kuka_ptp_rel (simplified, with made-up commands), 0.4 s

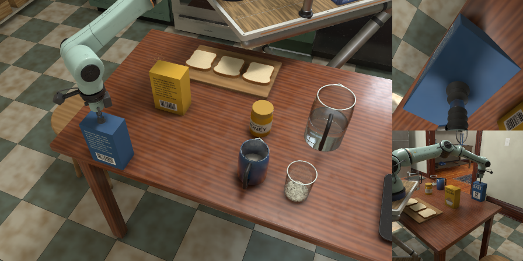R joints -45 77 -43 46 -134 -67 9, 898 388 171, 3 2 -100, 7 -100 -2, 0. Camera 872 1164 924, -21 -63 -75, -93 37 -4

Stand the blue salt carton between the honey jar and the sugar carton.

PTP_REL {A1 -3.98, A2 -5.82, A3 0.44, A4 9.39, A5 -1.24, A6 2.13, A7 -1.62}
